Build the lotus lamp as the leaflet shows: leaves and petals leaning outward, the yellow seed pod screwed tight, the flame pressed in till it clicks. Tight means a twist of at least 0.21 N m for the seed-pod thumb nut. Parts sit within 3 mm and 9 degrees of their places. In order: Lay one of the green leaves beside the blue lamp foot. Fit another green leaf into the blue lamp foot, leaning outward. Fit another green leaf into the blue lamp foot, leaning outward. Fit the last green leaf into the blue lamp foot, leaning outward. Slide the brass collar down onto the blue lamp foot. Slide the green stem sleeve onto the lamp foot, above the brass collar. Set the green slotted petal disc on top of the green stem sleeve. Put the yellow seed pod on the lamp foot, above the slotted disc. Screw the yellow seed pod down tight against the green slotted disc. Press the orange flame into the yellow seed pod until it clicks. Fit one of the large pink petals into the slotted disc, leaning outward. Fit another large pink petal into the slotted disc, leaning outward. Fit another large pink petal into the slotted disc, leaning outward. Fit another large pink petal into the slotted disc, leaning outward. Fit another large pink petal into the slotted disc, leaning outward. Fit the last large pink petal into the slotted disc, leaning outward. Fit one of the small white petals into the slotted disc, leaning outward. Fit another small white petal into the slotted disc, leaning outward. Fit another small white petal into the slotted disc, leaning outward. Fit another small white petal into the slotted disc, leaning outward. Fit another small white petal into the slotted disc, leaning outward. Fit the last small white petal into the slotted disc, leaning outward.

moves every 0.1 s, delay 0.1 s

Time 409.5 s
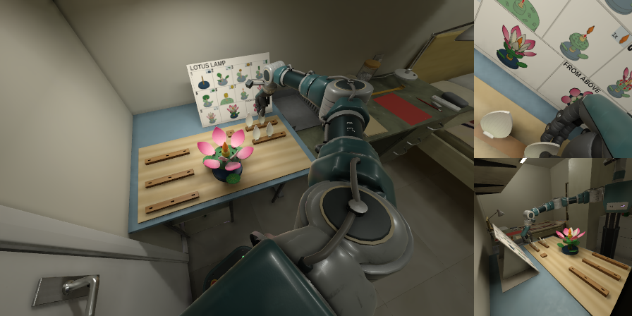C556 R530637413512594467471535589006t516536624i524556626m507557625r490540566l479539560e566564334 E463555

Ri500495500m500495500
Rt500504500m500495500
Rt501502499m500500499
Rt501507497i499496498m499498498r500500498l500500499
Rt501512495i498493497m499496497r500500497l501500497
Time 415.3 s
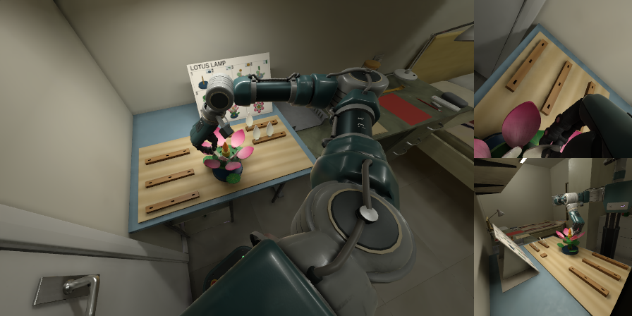C555 R476614336522596514407525474000t514540624i524551625m506552625r490542556l478542551e568557334 E463555

hold
R500501498t500512495m500495497r500501500
hold
hold
Rt500509497i499495498m500496498
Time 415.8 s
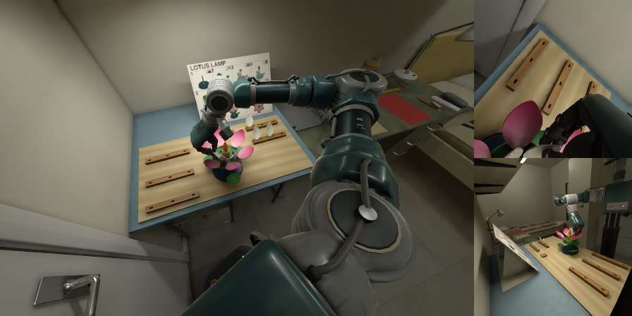C555 R476615336522597514407525474000t514540623i524551625m506552624r490543556l478542551e568558334 E463555

Rt500503499i500498499m500499499
Rt500499500i500501500m500501500
Rt500499500i500502500m500501500
Rt500498500i500502500m500502500
Rt500498500i500503500m500503500
Rt500494500i500507500m500506500r500499501l500499501
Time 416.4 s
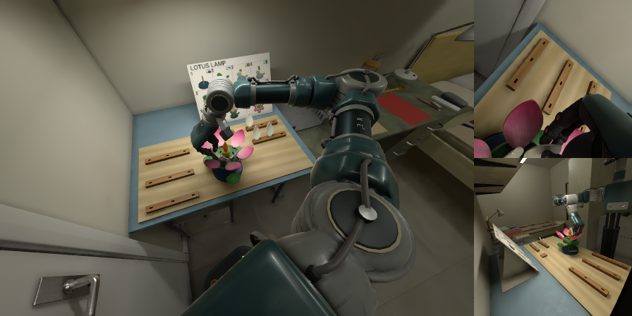C555 R476615336522596514407525474001t514538624i524553625m506555624r490543556l478542551e568558334 E463555

Rt501492500i500511500m500508500r500500503l500500503
Rt501494501m500507501r500499504l500499504
Rr500499503l501498506
Rr500497504
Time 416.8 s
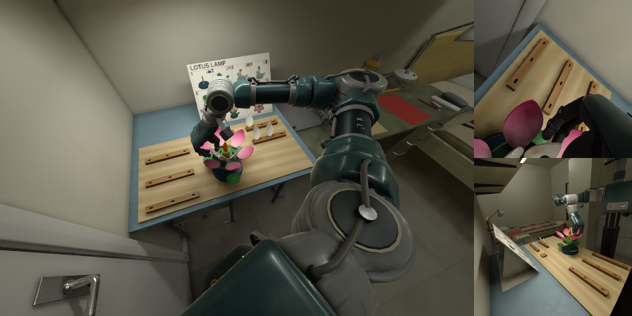C555 R476615336522596514407525474018t515530624i524563625m506563625r490542560l478541554e568558334 E463555

Rr500498504l500500502
R499498499r500498503l500500502
R497493502r500500502
R494485506r500500502l501499502
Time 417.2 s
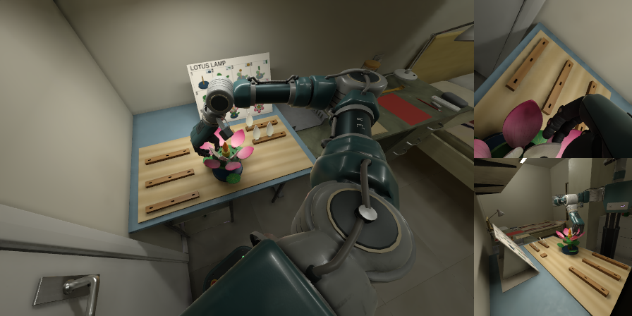C555 R476615336522597514407525474019t515530625i524564625m506564625r490539564l478540558e568558334 E463555

R491474513500501500500
R491464520500504500500r500501501
R498462530500509499500
R508466538500515499500e500488499
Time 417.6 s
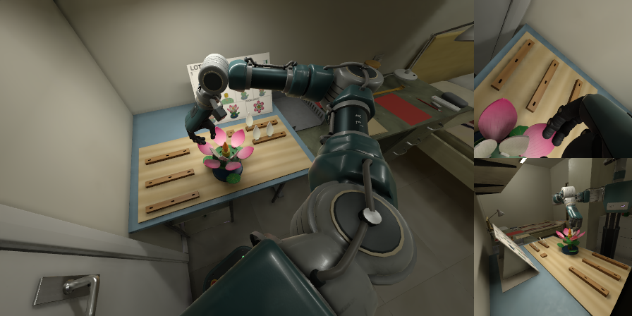C555 R473603344523597513406525478019t515530625i524564625m506564625r490540566l479539560e565555336 E463555

R520476546499522498500e508490496
R529486551499527498500e510493495
R534494554499529498500
R535497556499529498500
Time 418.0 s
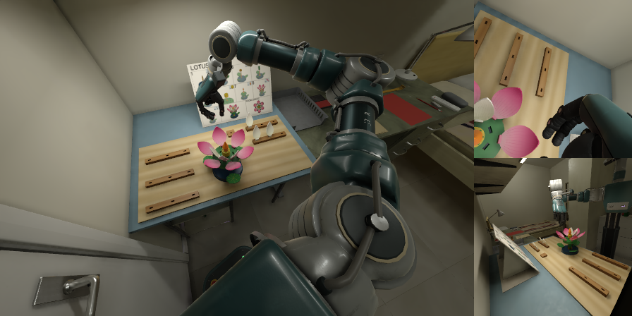C555 R482594364528596502404528510019t515530625i524564625m506564625r490540566l479539560e567551335 E463555

R534499556499529498500
R534500555499529498500
R534502554499529498500
R533507551499529498500e491499504
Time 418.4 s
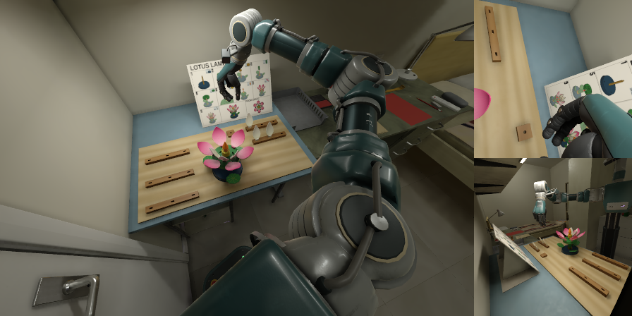C556 R497594388528595487418531548019t515530625i524564625m506564625r490540566l479539560e568551334 E463555

R529519544499529498500e489502505
R524532536499529499500e488506504
R518544527500528499500
R513550519500526499500
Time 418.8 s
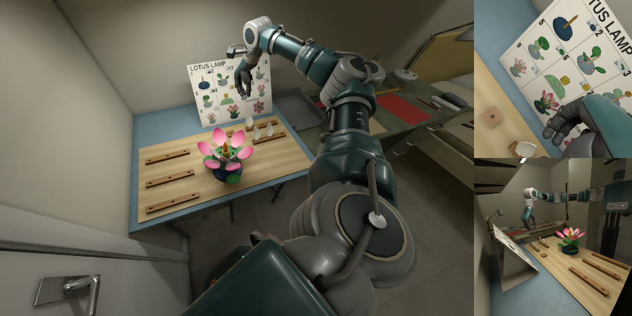C556 R509604406521594473446534577019t515530625i524564625m506564625r490540566l479539560e564552336 E463555

R510548512500521499500
R506540508500515500500
R503526503500508500500
R501514500
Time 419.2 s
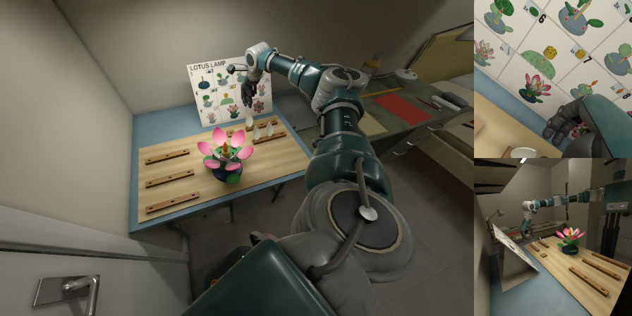C556 R512623411513593467470536588019t515530625i524564625m506564625r490540566l479539560e560558337 E463555

R500505498501501500500
hold
hold
hold
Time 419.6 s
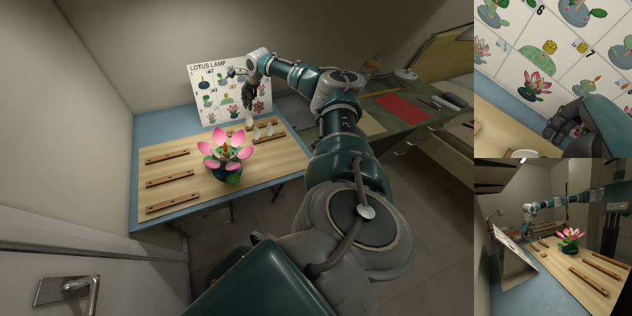C556 R513625412512594467471535589019t515530625i524564625m506564625r490540566l479539560e560560337 E463555

R499505497
R500511494
R501517492
R502520491501499500500
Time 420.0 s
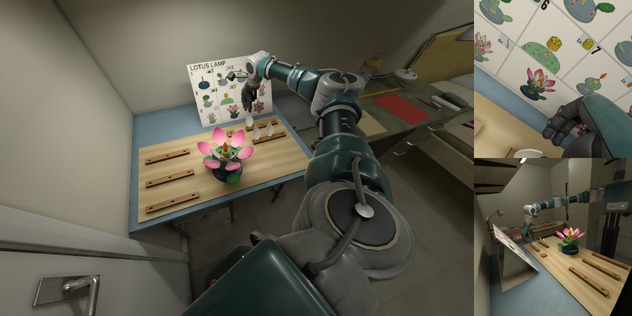C556 R513628410512594467471535589019t515530625i524564625m506564625r490540566l479539560e560561337 E463555

R503518492
R502514493
R501509495e499501501
R500505496
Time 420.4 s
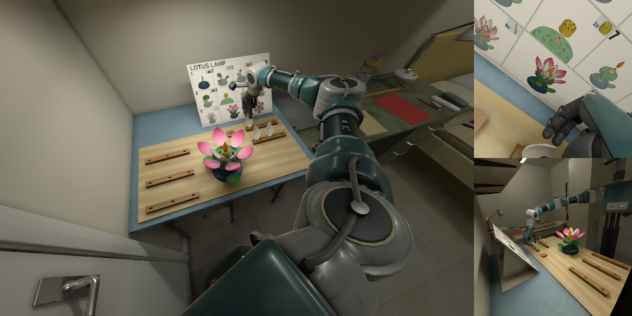C556 R513636408513594468470535589019t515530625i524564625m506564625r490540566l479539560e562563336 E463555

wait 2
R500499498
hold
Rt500504500i500498500m500497500
Rt500506500i500496500m500495500
